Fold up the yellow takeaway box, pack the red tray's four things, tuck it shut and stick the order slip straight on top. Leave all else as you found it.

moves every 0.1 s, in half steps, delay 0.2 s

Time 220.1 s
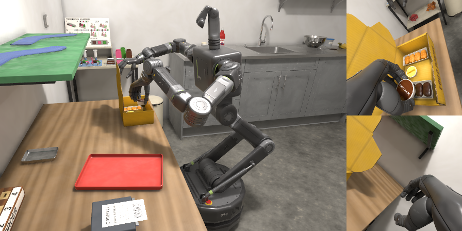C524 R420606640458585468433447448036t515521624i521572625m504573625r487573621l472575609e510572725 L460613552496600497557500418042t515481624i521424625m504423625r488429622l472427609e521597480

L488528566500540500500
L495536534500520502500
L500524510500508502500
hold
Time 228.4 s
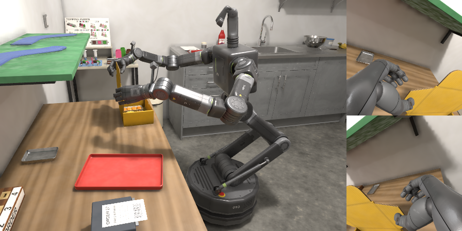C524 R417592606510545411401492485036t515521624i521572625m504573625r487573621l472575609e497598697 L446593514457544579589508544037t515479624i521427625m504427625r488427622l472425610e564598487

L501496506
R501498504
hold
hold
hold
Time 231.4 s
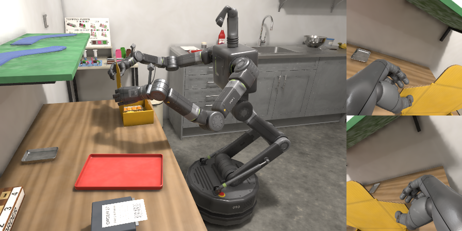C524 R418597598509545411401493486024t516527624i521565625m504566625r487566621l472566609e496599693 L442597523457545579589508544021t515472624i521436626m504436625r488438622l472433610e546624514

Ri500496500m500496500r500496500l501494500 Lt500496500i500506500m500505500r500506500l500506500
Rt500504500i500496500m500495500r500496500l501494500 L502496502t500496500i500506500m500505500r500506499l500506500
Rt500504500i500496500m500495500r500496500l500494500 Lt500495500i500506500m500505500r500505499l500506500
Rt500504500i500496500m500495500r500495500l500495500 Lt500495500i500506500m500505500l500506500
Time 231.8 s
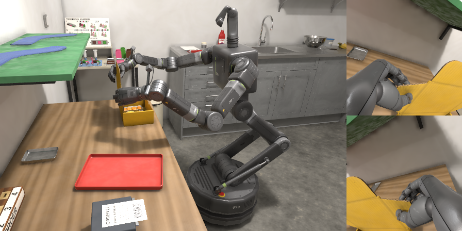C524 R418598596509545411401493487015t515530624i521561625m504561625r487561621l472559609e496600692 L440598525457545579589508544010t515467624i521443626m504442625r487445622l472440610e546624514

Rt500504500i500496500m500495500r500495500 Lt500495500m500505500r500502500
Rt500504500i500496500m500495500r500495500 Lt500498499m500500499r500501500l500505499
Rt500504500i500495500m500495500r500495500 Lt500493497i499504498m500500499l500504499
Rt500504500i500495500 Lt501489496i499507497m500501499r501502499
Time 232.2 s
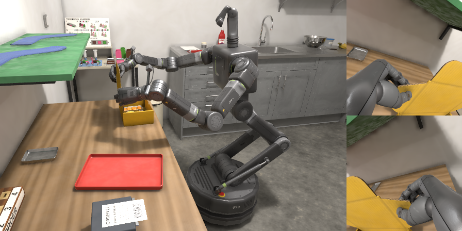C524 R418598596509545411401493487005t515535624i521556625m504555625r487555621l472553609e496600692 L440598525457545579589508544001t515464625i522448626m504448626r487448622l472446610e546624514

Rt500502500i500499500m500499500r500495500l500497500 Lt501487496m500502499
Rt501507498i500498499m500499499r501499500 Li499507497m500502499l501502500
R504498501502504498500t501512495i500496497m501498498r501498499 L504498501502494498500r500502499
R511498502503514493500t501513495m501497498r501497499 L512498506503484493500i499508497l501500500
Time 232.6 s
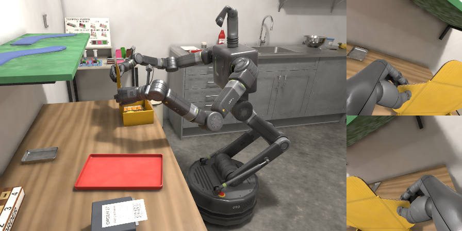C524 R418598596509545411401493487001t515536625i521552626m504552626r487551622l472552610e496600692 L440598525457545579589508544000t515462624i521449626m504448624r488448622l472450609e546624514

R521498503502524491500t501513496i499494498m500495498r500497499l500499500 L521498510504474491500m501502499
R530498504501532487500t501512496l500498500 L526498515508466488500
R535500500499536486500r501496498 L527498521510462488500
R534500496496540482500 L526500525511460487500
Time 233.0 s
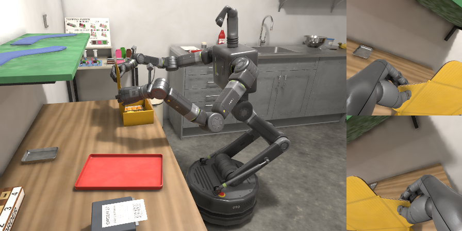C524 R420598596501546411400497497000t515538624i521552625m504552625r487552622l472550609e497599696 L442598525450545574583503555000t515462624i521449626m504448624r487448622l472450609e549627515

R535500492494540483500 L525500527512460489500
R534502488494542483500 L521500530514460491500
R533502484493540485500 L518502533515460493500
R532502480489540486500e496522456 L514502534517460494500
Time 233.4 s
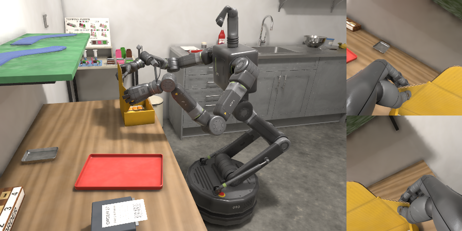C524 R426598596482545413403507524000t515538624i520551625m503552625r488553622l472548609e498604695 L447598528434545561565493576000t515462624i521449625m505448624r487447622l472449609e550633521

R532504478487540487500 L512504536518462496500
R532504476487540489500 L511504539516460498500e485516553
R531506475485538489500i500496498r500498499 L509506541515460501500e488508536
R528508471486534491500 L507508541515462501500e486502522
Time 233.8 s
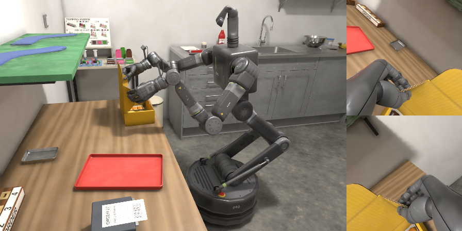C524 R430598594461541418415517549000t515537624i520551625m503552625r488552622l472548609e498608686 L449598533421542545541482589000t515463624i521449626m505447624r487448621l473450609e548636531

R526508470486528493500 L503508542513466501500e483496516
R526510468488520494500 L501510543506470501500e480492519
R524512468491514496500 L501512543502474498500e479494527
R526514472493510495500 L503514540499476496500
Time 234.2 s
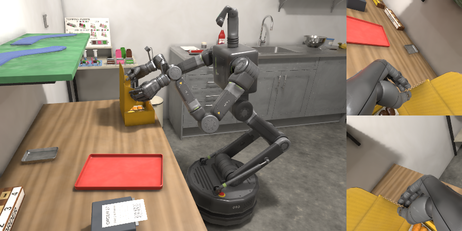C524 R434599592443537427430524567002t514536624i521552625m503555626r487554622l472548609e498611676 L451599537410538523515476596002t515463624i521447626m505445625r487445622l473450609e545636534

R528518477495506495500 L508518537497476495500t503488496i499510496m499507497r501506497
R532524480 L514524534494476491500
R534528486 L517528531492478490500
R533532491t505514496 L520528526490480490500t501490497m501507497r500502499
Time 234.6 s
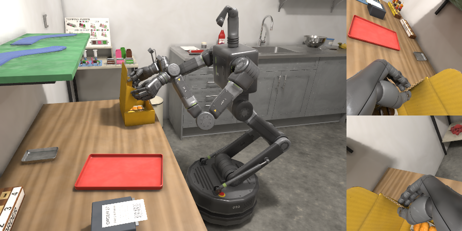C524 R437600591435535433438526574005t513536624i521554625m503558627r487556623l472548609e498614671 L453600541408539502494479598003t515462624i521445627m504444626r487447622l473450609e542635540

R530534495499488494500 L523530519490484492500
R524536499499482494500i499493498m502488495r501494497e512516536 L523532511492490492500
R522534505501480494500t505514496m502486494 L521532503492496492500
R517532511501480496500 L520530496492502492500e522512481
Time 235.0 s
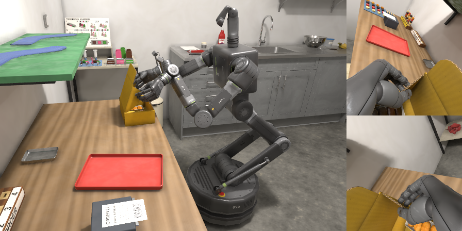C524 R443605592436534431436526572006t513536624i521555626m503558628r487555623l472548609e501617675 L458605544410542486478487597000t517461624i521444627m504447625r488449620l473450609e542637544

R512526510503484495500 L515526495492506494500t498492498i499513496m500503499
R509516502501488496500 L507518496
Rt506515496m500488494r501496498
hold
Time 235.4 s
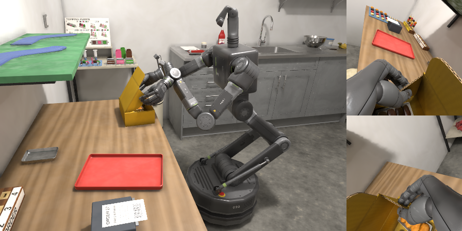C524 R445610594442536426430525567005t513535624i521554626m505557628r487555622l472548609e503619682 L462609543411543483478493597000t517461624i521447626m504448625r488449620l473450609e546639541

Lt498490496i500509496
Rt505513496i500495498m500490495r500497499
Rt502506499i500498499m500496498r500499500
R503504495t500499500i500501500m500501500r500501500
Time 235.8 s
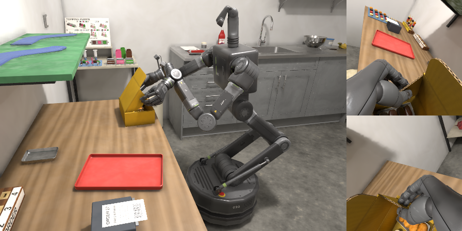C524 R445610594443536426429525566006t514535625i521554626m505557628r487555622l472548609e503619682 L462610543411543484478493597000t517462624i522448626m504448625r488449620l473450609e546639541

Rm500501500r500501500l500501500
Rt500498500i500501500m500502500r500502500l500503500
Rt500498500i500502500m500502500r500502500l500504500
Rt500496500i500505500m500505500r500505500l500505500
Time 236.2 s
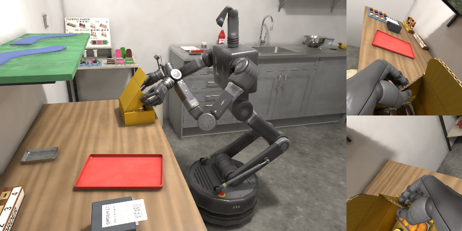C524 R446610594444536425429526565010t514533625i521556626m505559628r487556622l472549609e503619683 L462610543412544484478493597000t517461624i522447626m504448625r488449620l473450609e546639541

Rt501493500i500512500m500508498r500508499l500514500
Rt501495500i499511499m500509497r500508499l500514500 Lt497491497
Rt501499500i499507499m499506498r500506500l500509500
R502498500i500500499m499500499l500506500
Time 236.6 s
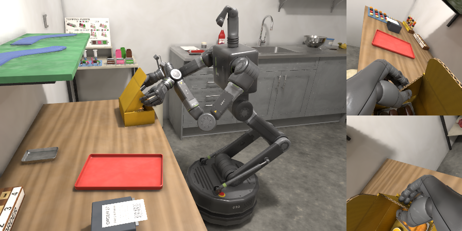C524 R446611594445536425429527565022t514528625i521564626m505565627r487563622l472559609e503619683 L462610543412544484478493597000t517462624i522447626m504448625r488449620l473450609e546639541

Ri500498500r500501500
Rm500497500
hold
R502498502i500499500
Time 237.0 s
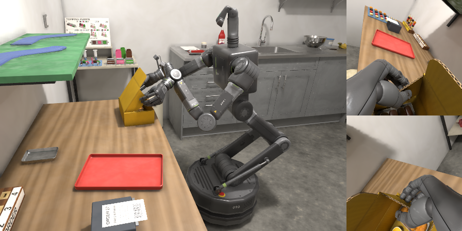C524 R446611593445537425429527565024t515528625i521567625m504567625r487567622l472568609e503619683 L462610543412544484478493597000t517462624i522448626m504448625r488449621l473450609e546639541

R521492512
R543484527
R543468554505498505500e505490550
R525452574510494510500e505472575
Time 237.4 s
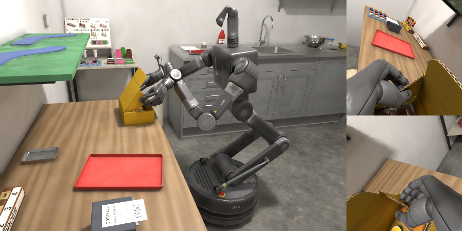C524 R449610596445537425429527565023t515528625i521566625m504566625r487567621l472568609e504620684 L462610543412544484478493597000t516462624i522448626m504448625r488449621l473450609e546639541

R521438557524484525500e495456571
R532432515538472541500e488450546
R542430478548466551500e480448521
R544428468551466554500e478444511
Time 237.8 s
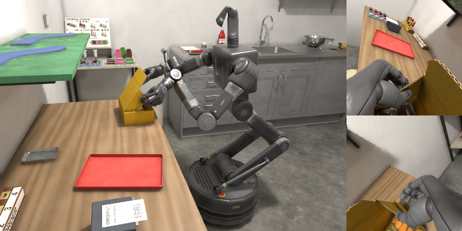C524 R455599605447540425420505559023t515528625i521566625m504566625r487567621l472568609e503612697 L462610543412544484478493597000t516462624i522448626m504448625r488449621l473450609e546639541

R543430464551466554500e477442509
R543434464551464554500e480440511
R535442457551464554500e481440508 Lt497491497m500504498
R528450451551464554500e482440502
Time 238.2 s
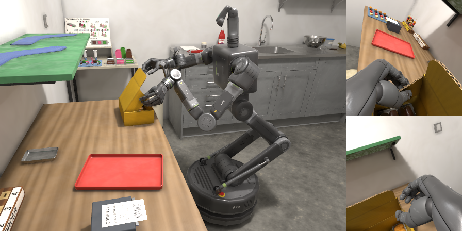C524 R464586599449547428416457533023t515528625i521566625m504566625r487567621l472568609e499601698 L462610543412544484479493597000t516462624i522448626m504448625r487449621l473450609e546639541

R515464437549464555500e483444489
R502478426549466553500e482450484 L500502500
R485502434538472541500
R473522451524482525500
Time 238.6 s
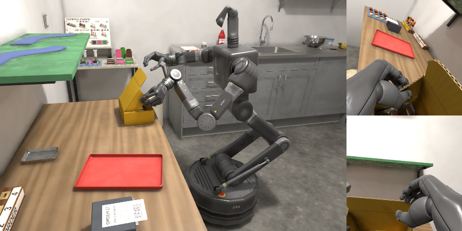C524 R466579587447552433435425493023t515528625i521566625m504566625r487567621l472568609e495590697 L462610543412544484479493597000t516462624i522448626m504448625r487449621l473450609e546639541

R476526477511492512500
R490514490
Rr500499500
hold
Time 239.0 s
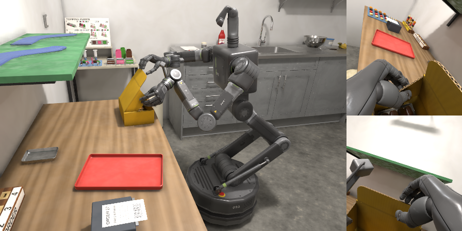C524 R462582581446553435445419479023t515528625i521566625m504566625r487567622l472568609e494589695 L462610543412544484479493597000t516462624i522448626m504448625r487449621l473450609e546639541

hold
R491502498t500506499i500497500r501500500l500495500
R483506496500498498500i500496500
R476510495t500506499i500496500l500494500
R477508497500498500500t500504500i500501500l500494500
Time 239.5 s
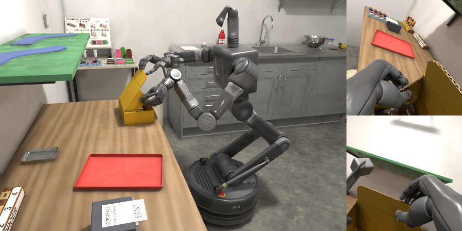C524 R461583580446553435445419479020t515530624i521564625m504567625r488567622l472565609e494590695 L462610543412544484479493597000t516462624i522448626m504448625r487449621l473450609e546639541

R477510497r499500500l500494500e500500500
R479506497t500503500l501494500
Rt500503500l501494500
R498500498500498500500t500503500
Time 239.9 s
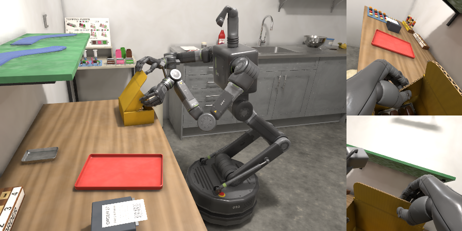C524 R456585580447554434445419478015t515535624i521564625m504566625r488567622l472558609e494590695 L462610543412544484479493597000t516462624i522448626m504448625r487449621l473450609e546639541

Rt500503500
R500498500t500504500
Rt501505498i500497499m500498499r500499500l500509500
Rt502515494i500492498m500495499r501498499
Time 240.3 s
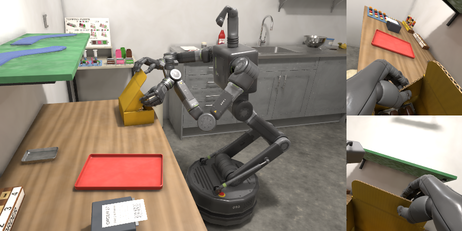C524 R455586579448554434445419478012t515538624i521565625m504566625r487567622l473553609e495590695 L462610543412544484479493597000t516462624i522448626m504448625r487449621l473450609e546639541

Rt503524488i500487496m500493498r501496499
Rt503524488i500488496m500494498
Ri499487495m500495498
Rr500498500l500499500
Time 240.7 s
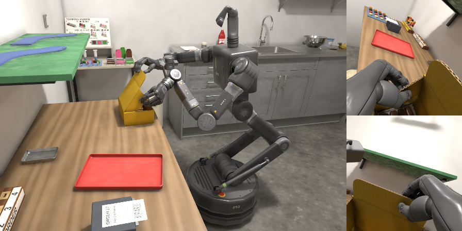C524 R455586579448554434445419478000t516546621i521560624m504561624r488564621l473562610e495591695 L462610543412544484479493597000t516462624i522448626m504448625r487449621l473450609e546639541

Ri499486495
R504492499 Lr501502499
R506492499r500498500
R504492499i500486495
hold
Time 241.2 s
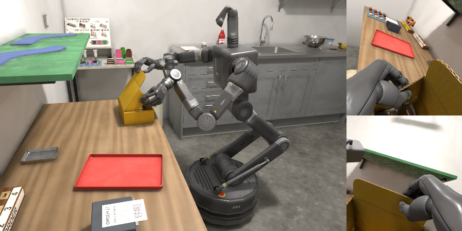C524 R455585579448554434445419478000t516547621i520560624m504559623r488561621l473561610e494590695 L462610543412544484479493597000t516462624i522448626m504448625r488449620l473450609e546639541

R502496500r500498500
hold
L502498500500500500500
hold
Ri499485494m500497499r500498500l500499500
hold
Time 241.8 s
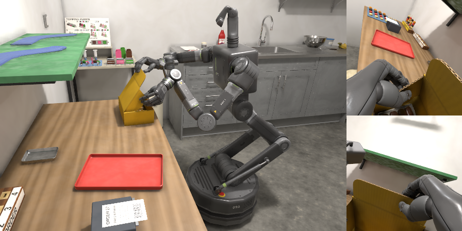C524 R455585579448554434445419478000t516547621i521560624m504559623r488559621l473561610e494590695 L462610543412544484479493597000t516462624i522448626m504448624r488449620l473450609e546639541

L502498500
hold
Rt502519490r500498499 Lt499490497i498507498m501504498r500501500
hold
Lt499492497i499506498
Rt501514494i500487496m501498500r500499500 Lt499497499i500503499m500502499r500500499
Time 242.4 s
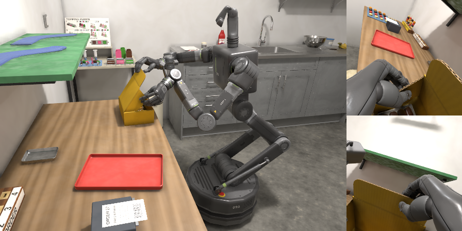C524 R455585579448554434445419478000t516547621i520560624m504559623r488557620l473560609e494590695 L462610543412544484479493597000t516462624i521448626m504448624r488449621l473450609e546639541

Rt501511496i500489497m501499500r500500501 Lt500501500i501500500m499500500
Ri500489496 Lt500501500i501498500m499499500r500499500l500499500
Rt501515493i500488495m500498499r500499500 Lt500501500i501496501m500498500r500498500l500497500
Rt502518491i500486495 Lt500502500i500495501m500497500r500497500l500496500
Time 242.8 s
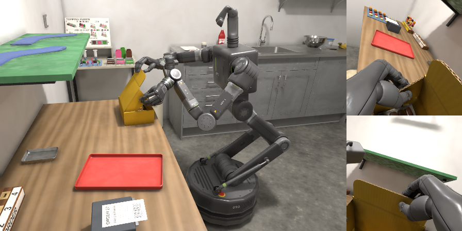C524 R455585579448554434445419478000t516546622i521560625m505559624r488557621l473560609e494590695 L462610543412544484479493597002t516464625i522447626m504447625r488448620l473450609e546639541

Rt502521489i499485494m500497498 Lt500504500i500495500m500494500r500495500l499494500
Rt502520490 Lt500510500i500489500m500490500r500488501l500488500
Rt502520490i499483493m500496498r500497499l500499500 Lt500514500i499485499m500483500r500481501l500486501
Lt499517500i499485499m500480500r500480501l500480501
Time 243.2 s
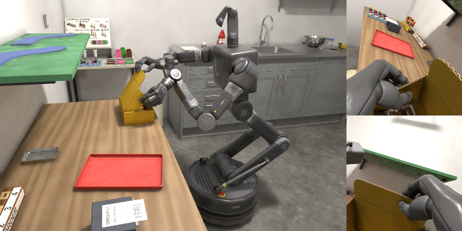C524 R455585579448554434445419478000t516547622i520560625m504559623r488556621l473560609e494590695 L462610543412544484479493597013t516468624i522441626m504441625r488442621l472442609e546639541

Lt499518500i499482499m500481500r500488501l499482501
Lt500515500i500484500m500486501r500487500l499481499
Lt500508500i500489500r500490500l501488499
Lm500497500
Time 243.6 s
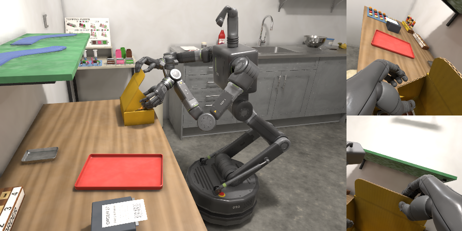C524 R455585579448554434445419478000t516547622i521560625m504558623r488555621l472559609e494590695 L462610543412544484479493597056t515489625i521419626m504418625r488421622l471419610e546639541

hold
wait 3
L504498499
L525494503
L550490503500500498500
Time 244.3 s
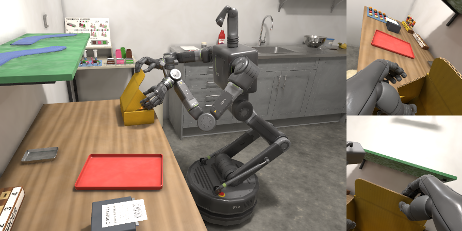C524 R455585579448554434445419478000t516547622i521560625m504558623r488555621l472559609e494590695 L462610543412544484479493597062t515492625i521414626m504415625r488414622l473412609e546639541

L560480476495508497500
L549474438488518494500e546512449
L517482422477536491500e562508422
L484498436464554488500e570494402
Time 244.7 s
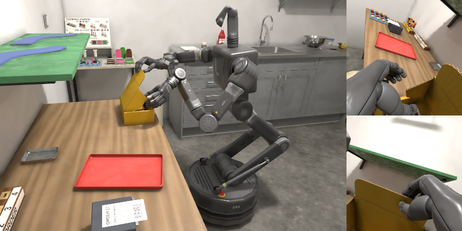C524 R455585579448554434445419478000t516547622i522560625m504558623r488555621l472559609e494590695 L470607540412545486482495598062t515492625i521414626m504415625r488414622l473412609e552641535

L459510454456564485500e571474386
L450516462454568486500e567456380
L447518465453568484500e558438384
L448518469455570483500e548424393
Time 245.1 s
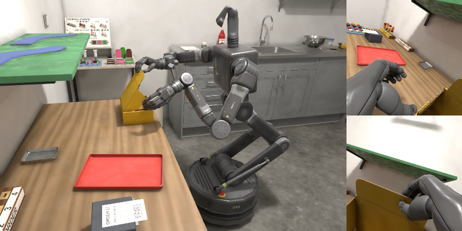C524 R455585579448554434445419478000t516547622i522560625m504558623r488555621l472559609e494590695 L466608529415552506519520596063t515492625i521414626m504415625r488414622l473412609e565637515

L447516473455570483500e531412403
Rt501519490i498482492r500499500 L450518478455570483500e514406417
L452520488456568485500e495404433
L454524496456568485500
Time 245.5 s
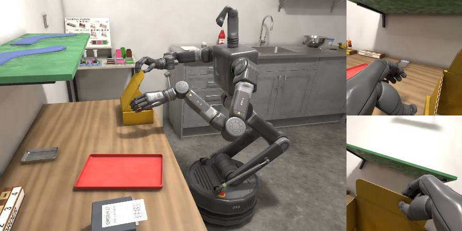C524 R455585579447554434445419478000t516547622i521560625m504558623r488555621l472559609e494590695 L456612524430566525562541567063t515492625i521414626m504415625r488414622l473412609e571621495

Rt501514494i501485494m500498500r501500500 L456526506456566485500
Rt501510496i501487495m500499500r500501500 L459526511458562487500
L461526519460560486500
Rt501514493i500485494m500498499r500499499 L461530525458560485500
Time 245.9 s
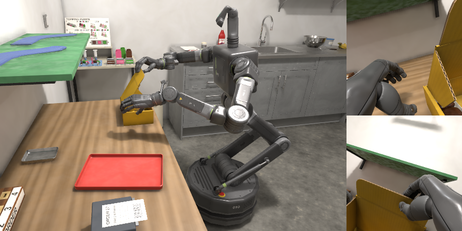C524 R455585579447554434445419478000t516547622i520560624m504558623r488555621l472559609e494590695 L448618524450581530587546518063t515492625i521414626m504415625r488414622l473412609e565604488

Rt501519491i500483493m500497499r500498499 L462532533458562485500
Rt502520490i500482493 L468538540458564485500
L479542544462556488500
Rt501519491m500496499 L499540541476536495500
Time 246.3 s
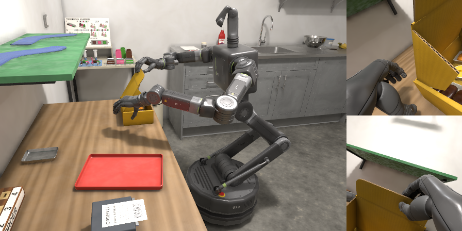C524 R455585579448554434445419478000t516547622i520560625m504558623r488555621l472559609e494590695 L441625528470593522588535470063t515492625i521414626m504415625r488414622l473412609e550598494

L514532528489514498500
L515516513
L505502505500500500500
L503500503
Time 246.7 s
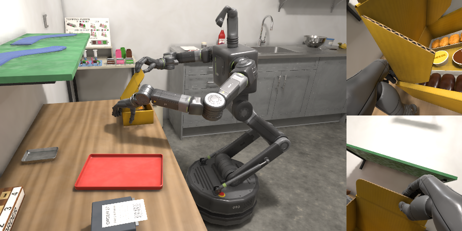C524 R455585579448554434445419478000t516547622i520560625m504558624r488555621l472559609e494590695 L441633535478597514581526447063t515492625i521414626m504415625r488414622l473412609e546599497

Ri500481492m501496498l500499500
R502500502498500502500 Li500501500
R512510506492500518500
R525522509484500538500
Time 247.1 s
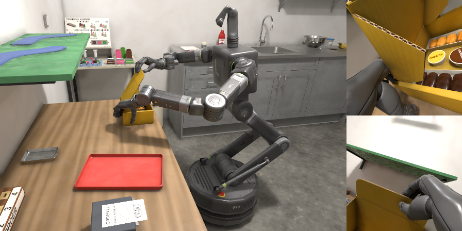C524 R455585579447554434445419478000t516547622i521560625m504558624r488555621l472559609e494590695 L441633535479597515581526447063t515492625i521414626m504415625r488414622l473412609e546600497

R526526508479500552500e536602504 Li501502500
R518522506477500554500e538594498
R511520504479500554500e537582490 L500498502i501502499
R509522504479500554500e531568485
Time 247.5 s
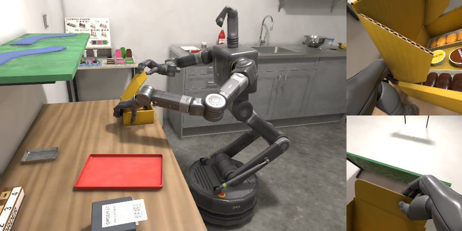C524 R458588580436532430467406488000t517547622i522561625m505558624r488555621l472558609e500607695 L442633535479597515581526447062t515492625i521415626m504415625r488414622l473412609e546599497

R507524503479500552500e520550479
R504524501480498550500t499519491i498479491 Li500499500
R502522500483498545500
R500518498484498540500 Li500499501
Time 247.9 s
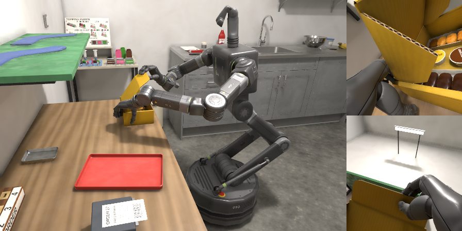C524 R459591581431499428501400501000t517547622i522561625m505558624r488555621l472558609e504617692 L442633535479597515581526447062t515492625i521416625m504415625r488414622l473412609e546600498

R500514498487500534500
R500512498488500529500
R502508500492500520500
Rt498518491i497479491m500495498l501499499 Li501500500
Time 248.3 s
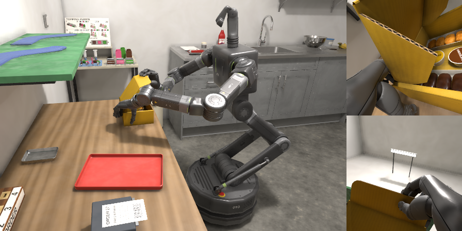C524 R459594580434475429525404510000t517547622i523561625m505558624r488555621l472558610e504619686 L441633535479597515581526447063t515492625i521414625m504415625r488414622l473412609e546600498

R509500502502500498500
R515500505504500489500
R525506509508500480500
R531512511509500475500
